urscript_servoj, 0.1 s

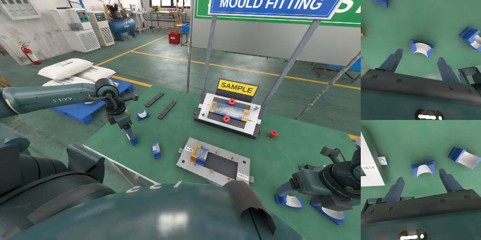R joints 108 67 -124 131 -96 72 -126, 329 -259 73, 0 1 -100, 16 -99 -1, 84. L joints 109 91 -121 124 -97 80 7, 324 392 74, 1 0 -100, -45 -89 0, 84. Torso joints 417. Base. Head 24 46. Camera 103 33 496, 64 28 -72, 40 -91 0
servoj([1.8851, 1.1650, -2.1602, 2.2936, -1.6731, 1.2595, -2.1924]) # right
rq_move(60) # right
servoj([1.9042, 1.5863, -2.1139, 2.1634, -1.6989, 1.3905, 0.1201]) # left
rq_move(60) # left
set_torso([0.417])
set_base([0.000, 0.000, 0.0000])
set_head([0.4167, 0.7981])

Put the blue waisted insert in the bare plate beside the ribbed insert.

servoj([1.8849, 1.1641, -2.1601, 2.2926, -1.6726, 1.2593, -2.1928]) # right
servoj([1.8773, 1.5589, -2.1305, 2.1463, -1.7101, 1.3597, 0.1186]) # left
set_base([0.000, 0.000, 0.0003])
